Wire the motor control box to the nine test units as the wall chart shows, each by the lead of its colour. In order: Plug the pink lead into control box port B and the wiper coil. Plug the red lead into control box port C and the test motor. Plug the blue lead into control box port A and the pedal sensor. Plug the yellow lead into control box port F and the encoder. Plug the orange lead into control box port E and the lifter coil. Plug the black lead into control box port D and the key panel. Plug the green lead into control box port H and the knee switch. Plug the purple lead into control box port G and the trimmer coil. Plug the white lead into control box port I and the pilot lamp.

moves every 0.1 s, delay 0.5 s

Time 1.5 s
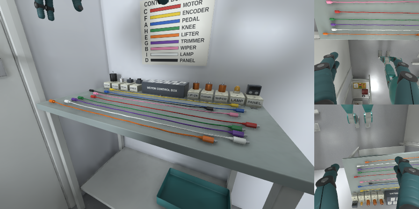C520 R518478293501600500411501546126t500425646i512574647m488574647e583433259 L439469348500600500588500452126t500575645i512426647m488426647e389434297 E528520

hold
R500495499e500505502 L499495499
R499486498501500499500e497505503 L499484498501500500500e498491498
R499477498502500499500e493500500 L499474498502500499500e498486498
R499473499e491494496 L498473498e499485500
R500478500e490495494 L499479500500500500500e502488503
R501486501e490498492 L501489503499500501500e505493506
R502498503498500501500e493508496 L503502505497500502500e507504509
R502505503e496513501 L502508504e505509509
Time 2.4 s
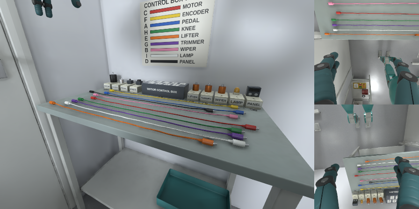C520 R518477291502600502411501546126t500425646i512574647m488574647e581438259 L438467346501600502588500452126t500575645i512426647m488426647e388436296 E528520

R501507502
hold
hold
L500499499
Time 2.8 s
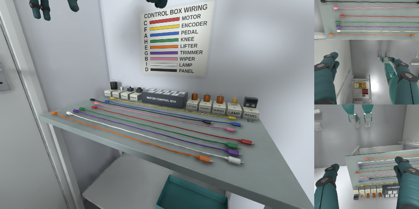C520 R517480291502600502411500546126t500425646i512574647m488574647e577448256 L438471346501600502588500452126t500575645i512426647m488426647e388443296 E528520

hold
hold
hold
hold
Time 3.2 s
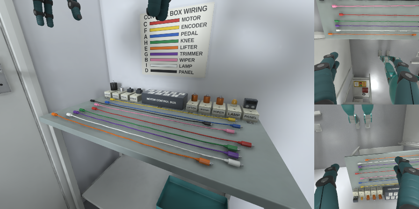C520 R517483291501600500411500546126t500425646i512574647m488574647e577452256 L438474346500600500588500452126t500575645i512426647m488426647e390446298 E528520

hold
hold
hold
hold
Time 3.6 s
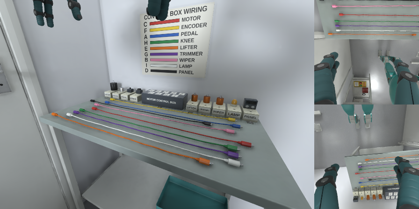C520 R517483291501600500411501546126t500425646i512574647m488574647e577452256 L438474346500600500588500452126t500575645i512426647m488426647e390446298 E528520

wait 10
B503502502
B509506507
B518512513
R500501503499500500500 B528519520
R500501504 B536525526
B542530530
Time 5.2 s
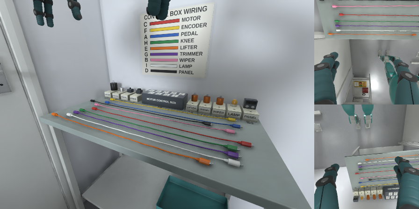C520 R517483291501600500411501546126t500425646i512574647m488574647e577452256 L438474346500600500588500452126t500575645i512426647m488426647e390446298 E528520

B547533534
B550536537
B552537538
B552537538
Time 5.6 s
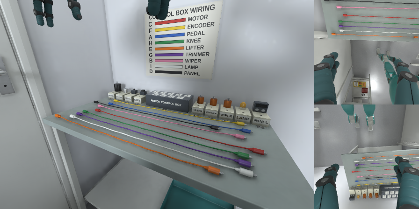C520 R518483291501600500411500546126t500425646i512574647m488574647e576452260 L438473346500600501588501452126t500575645i512426647m488426647e388446300 E528520

B550536538
B547534536
B543530532
B537526527
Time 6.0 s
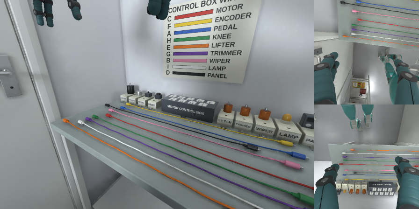C520 R518483291501600500411501546126t500425646i512574647m488574647e576452256 L438473346500600501588501452126t500575645i512426647m488426647e389446298 E528520

B530521521
B521515515
B512508509
hold
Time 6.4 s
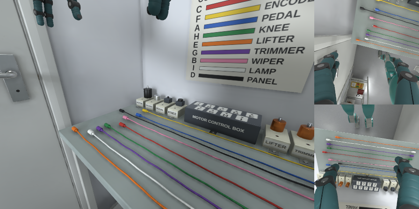C520 R518483291501600500411501546126t500425646i512574647m488574647e576452259 L438474346500600500588500452126t500575645i512426647m488426647e388446299 E528520

hold
hold
hold
hold
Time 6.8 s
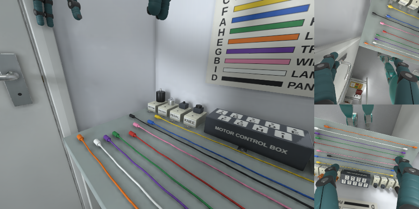C520 R518483291501600499411501546126t500425646i512574647m488574647e577452255 L438474346500600500588500452126t500575645i512426647m488426647e390446297 E528520

hold
hold
hold
hold
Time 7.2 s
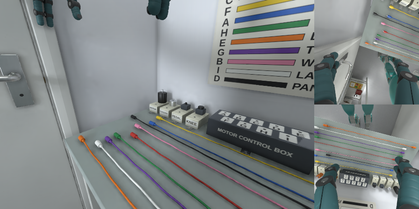C520 R518483291501600500411501546126t500425646i512574647m488574647e576452256 L438473346500600501588500452126t500575645i512426647m488426647e389446298 E528520

hold
E495501
E474504
E442508
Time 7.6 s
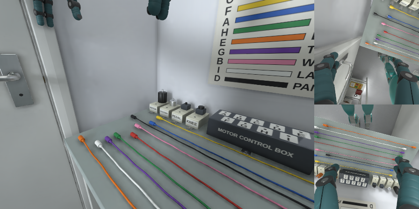C520 R518483291501600500411501546126t500425646i512574647m488574647e576452256 L438473346500600500588500452126t500575645i512426647m488426647e390446298 E528520

E411512
E393514
E394514
E416512
E449507
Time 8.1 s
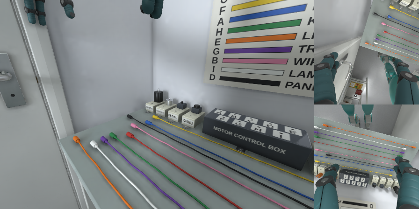C521 R514482292501600500409501541126t500425646i512574647m488574647e575452260 L432473343500600500590500457126t500575645i512426647m488426647e386446292 E525521

hold
hold
hold
hold
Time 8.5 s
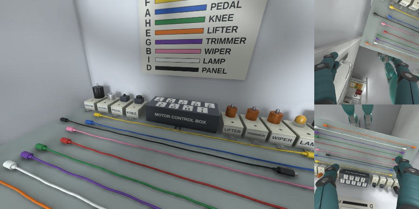C524 R483481292501600500400501495126t500425646i512574647m488574647e552450291 L387472299500600500600500503126t500575645i512426647m488426647e369444233 E498524

hold
hold
hold
R499500501501500500500
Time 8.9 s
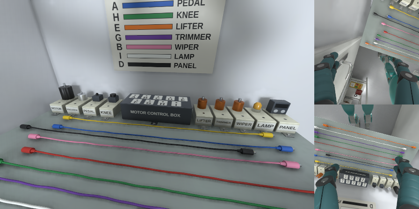C525 R478481290501600500401501487126t500425646i512574647m488574647e546450295 L381472289500600500599500511126t500575645i512426647m488426647e369444222 E493525

R498501504502501501500
R497503508504501503500
R496504512506501504500
R495504516508502505500e507496500
R493503521511502506500e508494500
R492502524513501507500e509495500
R492503528515501508500e510496501
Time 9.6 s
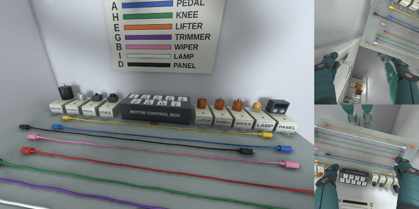C525 R477481292499600503401499488126t500425646i512574647m488574647e547450295 L381472289500600500599500511126t500575645i512426647m488426647e369444222 E493525

R492500532517500509500e512495501
R492498534519499509500e513496501
R491495536521497509500e514495500
R492491536523495509500e516494499
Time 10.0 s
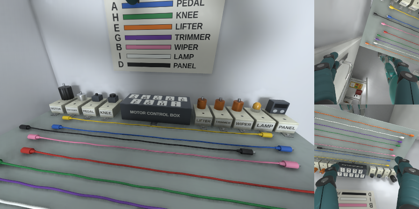C525 R474483301491598518401493489126t500425646i512574647m488574647e550449295 L381472289500600500599500511126t500575645i512426647m488426647e369444222 E493525

R492488535524493509500e518494499
R493485533525490508500e519494499
R493483530526488507500e521495499
R493481524527485506500e522494498
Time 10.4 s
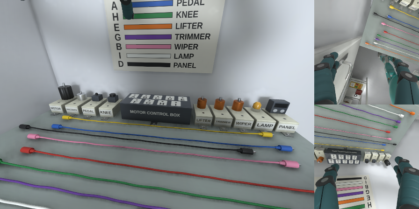C525 R470482314480589540402484486126t500425646i512574647m488574647e554447295 L381471289500600500599500511126t500575645i512426647m488426647e369444222 E493525

R493480516528482504500e523494496
R493482507528480501500e523494496
R494483498528477499500e524494495
R495480493531474495500e527497495
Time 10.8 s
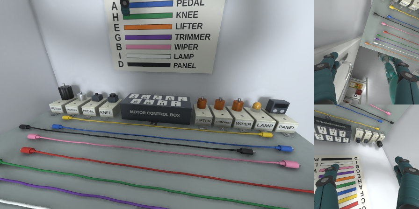C525 R466475331461563567409481464126t500425646i512574647m488574647e563444295 L381472289500600500599500511126t500575645i512426647m488426647e369444222 E493525

R498473489536471491500
R502477483538470487500
R506485476539471485500
R509494470540471483500
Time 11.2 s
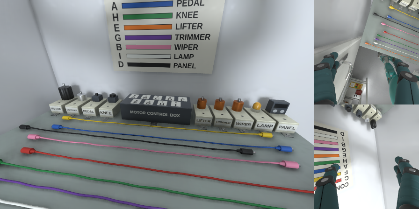C525 R462467334438533571424500434126t500425646i512574647m488574647e573441293 L381472289500600500599500511126t500575645i512426647m488426647e369444222 E493525

R514504467541472482500
R520514465541472481500
R526524465540472479500
R532533467539472477500
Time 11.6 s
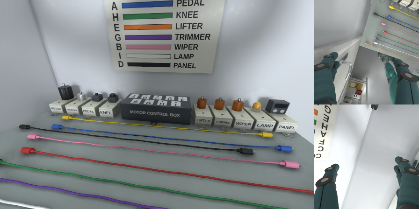C525 R462457326414512550462552423126t500425646i512574647m488574647e586440289 L381472289500600500599500511126t500575645i512426647m488426647e369444222 E493525

R538540469537472477500
R544545473534472476500
R550548477532472475500
R555548482530472475500
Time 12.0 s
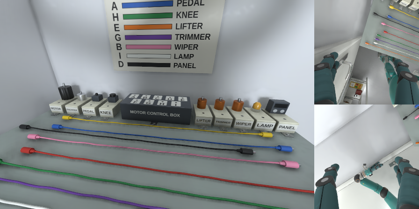C525 R470463311403517519509593463126t500425646i512574647m488574647e598439284 L381472289500600500599500511126t500575645i512426647m488426647e369444222 E493525

R560549486527473474500
R564546490524475474500
R566541493520476474500
R567536496517477474500
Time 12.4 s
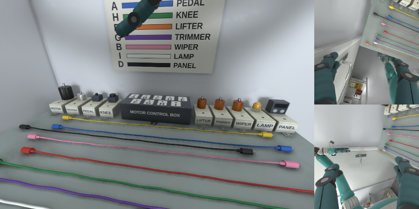C525 R489482298412547496544586525126t500425646i512574647m488574647e609439276 L381472289500600500599500511126t500575645i512426647m488426647e369444222 E493525

R566531498514478475500
R565526499511480476500
R562521499509482477500
R558516499507484478500
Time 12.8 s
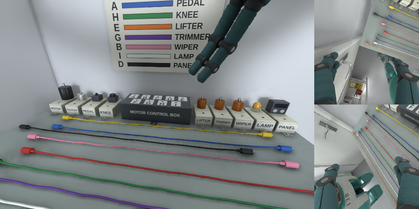C525 R513500293434575490552554566126t500425646i512574647m488574647e616439269 L381472289500600500599500511126t500575645i512426647m488426647e369444222 E493525

R554511499505486479500
R549507499504488481500
R543504499502490484500
R537502499501492486500
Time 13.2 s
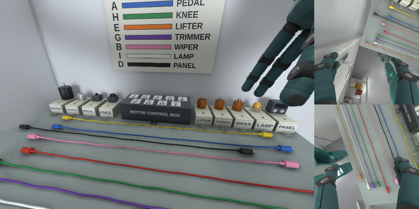C525 R546515292472596492538519591126t500425646i512574647m488574647e625440260 L381472289500600500599500511126t500575645i512426647m488426647e369444222 E493525

R531501499501493488500
R524500499501494490500
R518500499500496492500
R512499499500498495500
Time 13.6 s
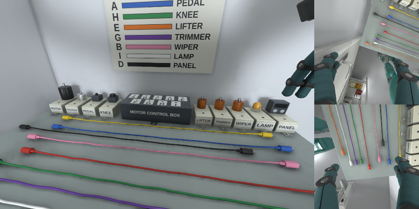C525 R566518292497600496525505597126t500425646i512574647m488574647e628441255 L381472289500600500599500511126t500575645i512426647m488426647e369444222 E493525

R506499500500499497500
R502500500
hold
hold
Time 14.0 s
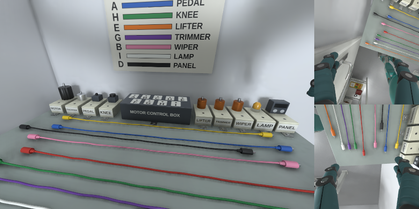C525 R580518292515599498515500599126t500425646i512574647m488574647e630441251 L381472289500600500599500511126t500575645i512426647m488426647e369444222 E493525

hold
L501501501500501500500
L506504506500505500500
L518512516500512500500e504500515
L532521527499522501500e508501526
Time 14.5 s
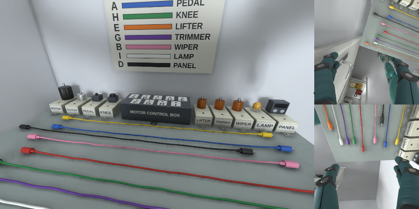C525 R582518291517598498514500599126t500425646i512574647m488574647e630442251 L381472289500600500599500511126t500575645i512426647m488426647e369444222 E493525

L547529534499531502500e512502534
L559535536499538502500e517502540
L567538533499542502500e522500543
L570539527499544502500e526499543
L567537519499542503500e528497539
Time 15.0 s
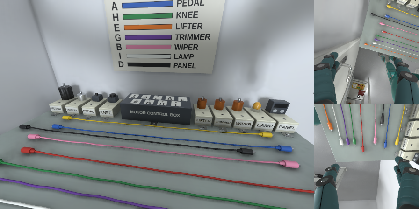C525 R582518292517598498514500599126t500425646i512574647m488574647e630442251 L386475294499600500600501499126t500575645i512426647m488426647e371445228 E493525

L559531512499537503500e527496532
L546525506499530503500e524495524
L530518502499520502500e517496516
L515509500499510500500e508498507
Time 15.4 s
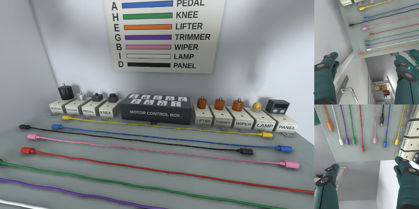C525 R582518292517598498514500599126t500425646i512574647m488574647e630442251 L412490308496600499583503444126t500575645i512426647m488426647e380445246 E493525

hold
hold
L499501500500500500500
hold
